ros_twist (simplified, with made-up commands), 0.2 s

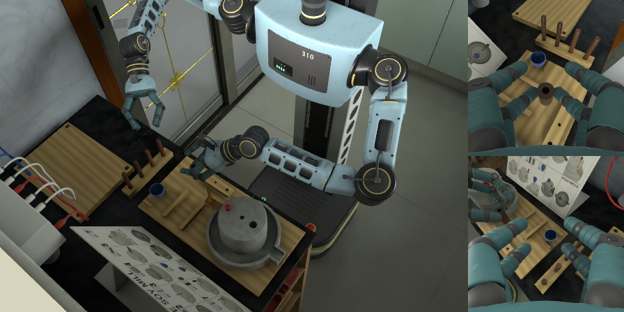R 473 -268 1040, 60 60 -53, 71 -71 0, 41, tips 19 -28 131, 19 29 132, -19 28 131, -19 -28 131. L 476 -112 967, 41 -71 -58, -87 -49 0, 42, tips 19 29 131, 19 -29 131, -19 -17 131, -19 16 131. Base. Camera 891 457 1996, -41 -39 -83, -61 79 -8

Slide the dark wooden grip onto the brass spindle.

right_twist: {linear: {x: 0.000, y: 0.000, z: 0.000}, angular: {x: 0.00, y: 0.00, z: 0.00}}
right_gripper: {position: 0.041}
right_thumb: {thumb_x: 0.000, thumb_y: 0.000, thumb_z: 0.000}
right_index: {index_x: 0.000, index_y: 0.000, index_z: 0.000}
right_middle: {middle_x: 0.000, middle_y: 0.000, middle_z: 0.000}
right_ring: {ring_x: 0.000, ring_y: 0.000, ring_z: 0.000}
left_twist: {linear: {x: 0.064, y: 0.144, z: 0.151}, angular: {x: 0.03, y: -0.01, z: -0.02}}
left_gripper: {position: 0.042}
left_thumb: {thumb_x: 0.000, thumb_y: 0.000, thumb_z: 0.000}
left_index: {index_x: 0.000, index_y: 0.000, index_z: 0.000}
left_middle: {middle_x: 0.000, middle_y: 0.000, middle_z: 0.000}
left_ring: {ring_x: 0.000, ring_y: 0.000, ring_z: 0.000}
cmd_vel: {linear: {x: 0.000, y: 0.000}, angular: {z: 0.00}}
